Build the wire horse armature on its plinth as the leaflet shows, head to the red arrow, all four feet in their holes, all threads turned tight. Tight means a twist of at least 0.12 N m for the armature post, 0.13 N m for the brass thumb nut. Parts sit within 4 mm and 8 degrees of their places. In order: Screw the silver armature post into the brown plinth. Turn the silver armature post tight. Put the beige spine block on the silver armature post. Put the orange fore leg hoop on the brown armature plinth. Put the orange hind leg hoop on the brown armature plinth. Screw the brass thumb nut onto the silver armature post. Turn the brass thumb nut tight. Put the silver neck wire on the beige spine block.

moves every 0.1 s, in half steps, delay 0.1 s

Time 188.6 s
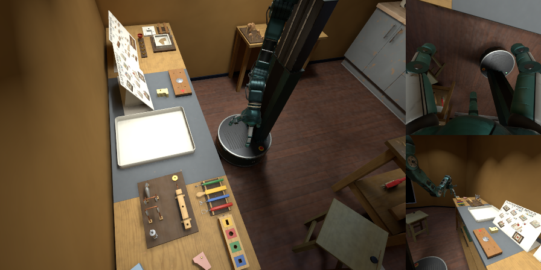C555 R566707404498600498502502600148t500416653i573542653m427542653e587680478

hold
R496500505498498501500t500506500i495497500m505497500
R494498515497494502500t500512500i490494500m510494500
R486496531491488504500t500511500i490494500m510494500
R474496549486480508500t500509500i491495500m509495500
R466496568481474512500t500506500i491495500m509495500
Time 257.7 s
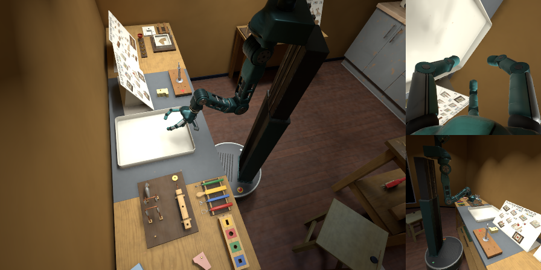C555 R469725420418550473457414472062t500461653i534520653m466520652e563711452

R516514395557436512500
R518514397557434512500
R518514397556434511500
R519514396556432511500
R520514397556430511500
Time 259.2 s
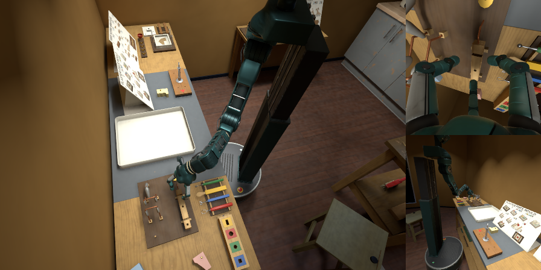C555 R489738334483595474598516492062t500461653i534520653m466520652e544694407

R518508447518456497500
R512504469510472497500
R506502488503488498500
hold
R500500500499500498500
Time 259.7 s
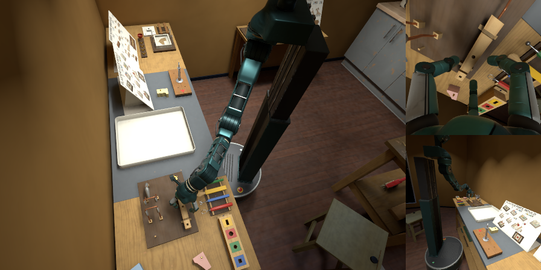C555 R493741322492599487594512531062t500461653i534520653m466520652e541684395

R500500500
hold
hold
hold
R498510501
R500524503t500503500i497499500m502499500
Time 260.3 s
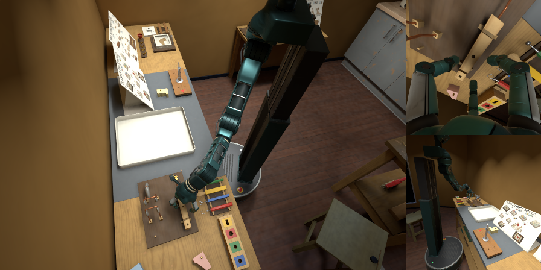C555 R493741322492599486595511531062t500461653i534520653m466520652e541684395

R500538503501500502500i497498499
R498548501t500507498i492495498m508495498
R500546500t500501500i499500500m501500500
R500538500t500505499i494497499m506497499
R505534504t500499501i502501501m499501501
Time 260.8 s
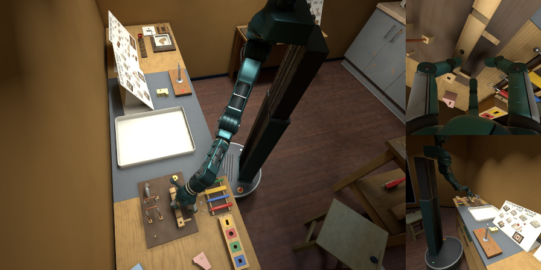C555 R493750322492599487594512531052t500466652i529517651m470517652e540682394

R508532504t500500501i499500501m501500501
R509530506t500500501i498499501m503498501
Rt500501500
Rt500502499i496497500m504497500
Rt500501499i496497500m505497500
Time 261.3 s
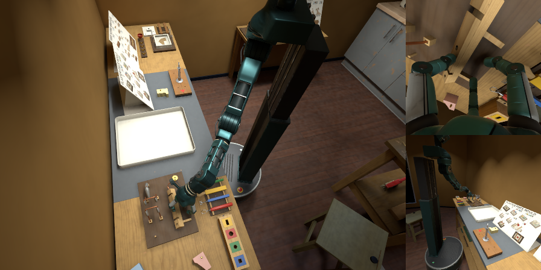C555 R492752321489598485594515530057t500454654i528516653m472516653e540681393

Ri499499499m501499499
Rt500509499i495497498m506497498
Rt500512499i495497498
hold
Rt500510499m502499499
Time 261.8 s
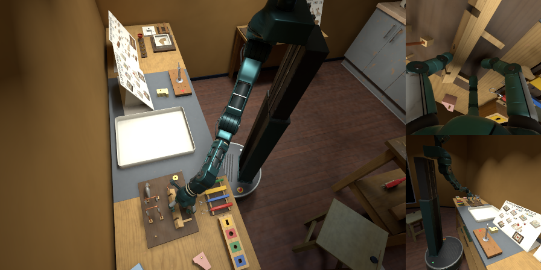C555 R492754321490598486594514530050t500449652i521512651m479512651e540681393

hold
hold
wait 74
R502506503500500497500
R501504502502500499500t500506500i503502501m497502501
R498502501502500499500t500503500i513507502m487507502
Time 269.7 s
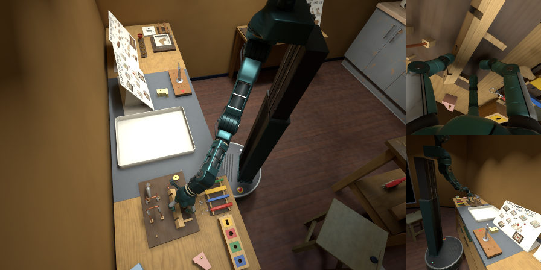C555 R492754321490598486594514530045t500452652i519511651m481511650e540681393

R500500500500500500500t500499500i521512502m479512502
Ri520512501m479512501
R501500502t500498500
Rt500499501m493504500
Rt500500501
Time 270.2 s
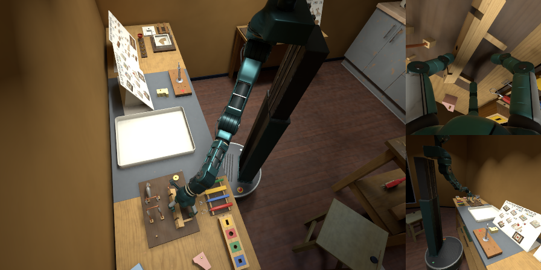C555 R492754321490598486594514531080t500450652i541524652m459524652e540681393

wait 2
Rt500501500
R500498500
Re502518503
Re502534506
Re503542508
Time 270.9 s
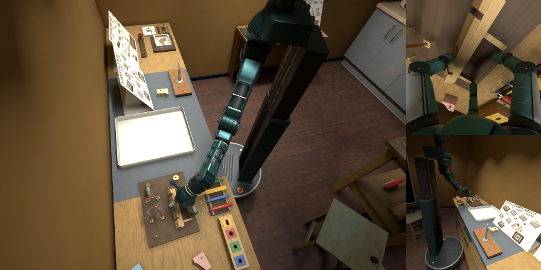C555 R492754321490598486594514530082t500450653i542524652m457525652e540682393

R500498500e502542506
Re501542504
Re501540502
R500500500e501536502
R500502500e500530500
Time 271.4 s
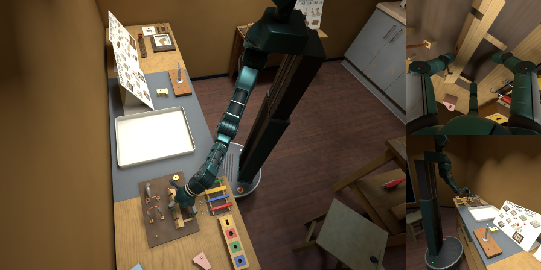C555 R492753321490598486594514530082t500450653i542524652m457525652e541694395

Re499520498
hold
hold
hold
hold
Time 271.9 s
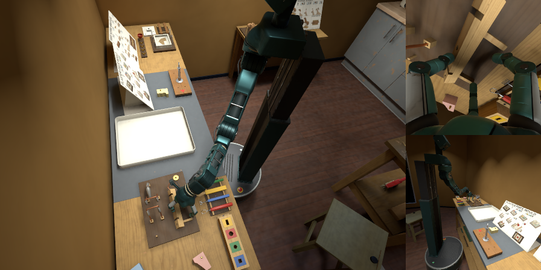C555 R492753321490598486594514530082t500450653i542524652m457525652e541698395

R497504500501500502500t500502499i499499500m502499500
R494506499501500504500t500504499i496498500m504498500
R493504500500500507500t500508499i490494499m510494499
R494506502500502507500t500509499i488493498m512493498
R496506501499502508500t500513498i484491496m516491496
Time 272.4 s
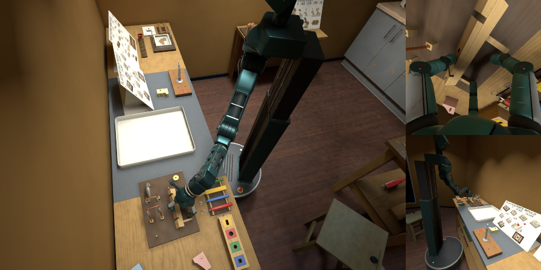C555 R490754321486598486594517530069t500456652i536521652m463521652e541698395

R496506501499500508500t500509499i491495498m509495498
R496506501502500509500t500507499
R497508502502502509500t500499501i504502503m496502503
R497508502500502510500t500500501i507504503m493504503
R497508502501500512500t500499501i503502502m497502502
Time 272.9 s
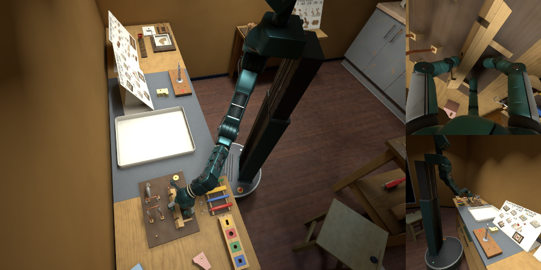C555 R488755321478597486592525529050t500462652i526515650m473515650e542698395

R494504499501500512500t500504499i496497499m504498499
R494504499501502512500t500509498i489494497m511494497
R493504500500502513500t500513497i485491495m515491495
R493504500500502513500t500508498i491495497m510494497
R494506502501502512500t500508498i493496498m507496498
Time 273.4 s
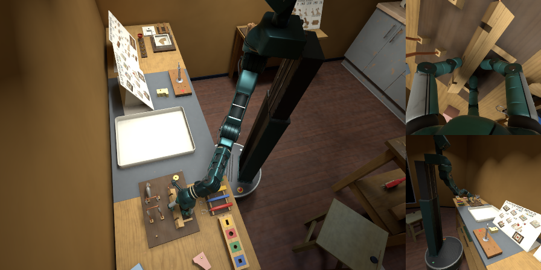C555 R486757321467594487589535529039t500466651i521512650m478512650e544699395

R496504501500500510500t500507498i495497498m505497498
R497502500500500507500
R497500500500500503500t500512497i492495497m508496497
Ri493496498m507496498
hold
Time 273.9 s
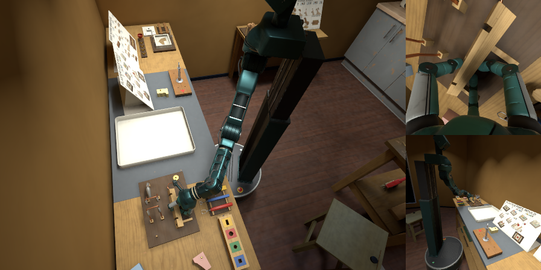C555 R485758321460591488587541528028t500469651i516509648m484509648e545699394

Rt500513496
hold
Ri495496498
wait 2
R500496500500500503500
R502492499498500504500
R504488499496498508500i495496497m504496498
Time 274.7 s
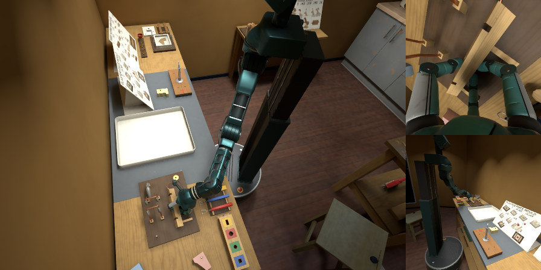C555 R485757321460591488586542528026t500469652i514508649m486508648e545699394

R508486501494498515500i495495497m504496498
R511488502493498520500i495495497m504496498
R511490502492496523500t500514495i495495497m504495498
R511494502492496526500i495495497m504495498
R514498502490498527500i495495497m504495497
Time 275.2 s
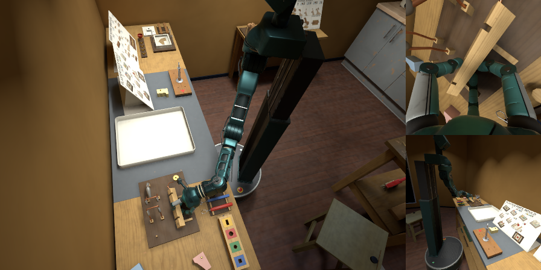C555 R487754321447583482578556527026t500469652i514508649m486508648e550704399

R516500501490496527500i496495497m504495497
R515502504490496527500i496495497m504495497
R515504504491496524500i496495497m503495498
R514506502491496522500i496494497m503495498
R511508502493498520500i496494497m503495498
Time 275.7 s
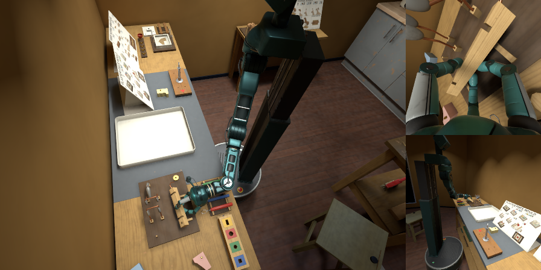C555 R490754321429565473561576524026t500469652i514508648m486508648e555709403

R510508503495498516500i496494498m503495498
R508506501496498511500i496494498m503494498
R506504501496500505500i496494498m503494498
Ri496494497m503494498
Ri496494497m503494498
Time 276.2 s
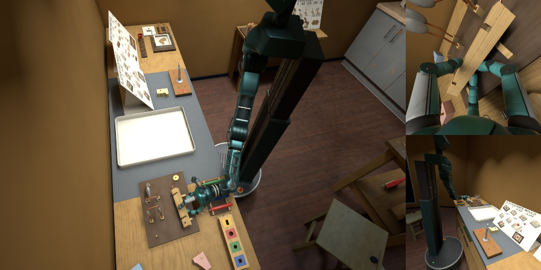C555 R493755321422554468550584521026t500469652i514508649m486508648e557707401

Ri496493497m503494498
Ri497493497m503494498
Ri497493497m503494498
Ri497493497m503494498
Ri497493498m503494498
Ri497493498m503493498
